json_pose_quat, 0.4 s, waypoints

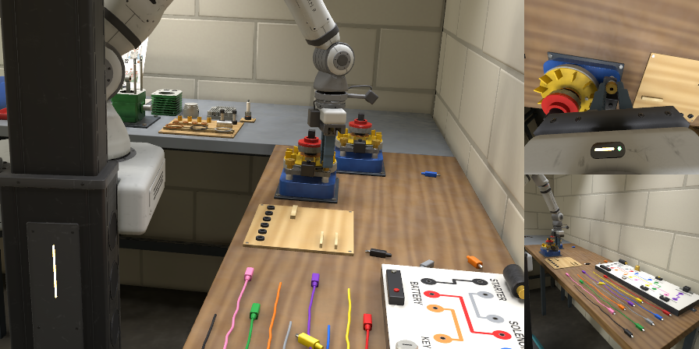R 251 -467 83, 0 0 -100, -99 -11 0, 20. Base. Camera -1195 -299 473, 96 -2 -28, -1 -100 4
{"arm": {"position": [0.251, -0.467, 0.083], "rotation": [0.001, -0.744, 0.668, -0.001], "gripper": 0.020}, "base": [0.000, 0.000, 0.000]}

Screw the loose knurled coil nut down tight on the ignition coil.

{"arm": {"position": [0.251, -0.468, 0.083], "rotation": [0.000, -0.357, 0.934, -0.001], "gripper": 0.000}}
